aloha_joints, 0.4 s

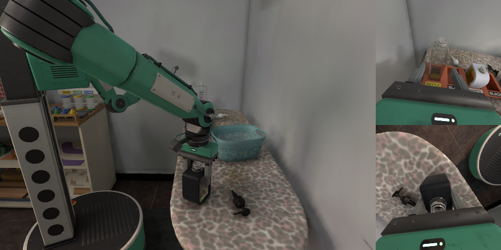R joints 43 90 -78 109 77 -57 -13, 379 -551 786, 0 0 -100, -58 81 0, 56. L joints 23 -6 23 92 35 -67 128, 735 282 876, 82 -39 -42, -43 -90 0, 67. Torso joints 650. Base. Camera 129 -1063 1170, 37 86 -35, 92 -40 -1
[0.396, -0.098, 0.404, 1.614, 0.613, -1.166, 2.241, 0.61, 0.751, 1.578, -1.361, 1.904, 1.353, -0.995, -0.231, 0.51, 0.650, 0.000, 0.000, 0.000]

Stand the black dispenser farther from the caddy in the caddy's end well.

[0.396, -0.097, 0.405, 1.614, 0.614, -1.167, 2.241, 0.61, 0.801, 1.646, -1.284, 1.989, 1.409, -1.108, -0.202, 0.46, 0.650, 0.000, 0.000, 0.000]
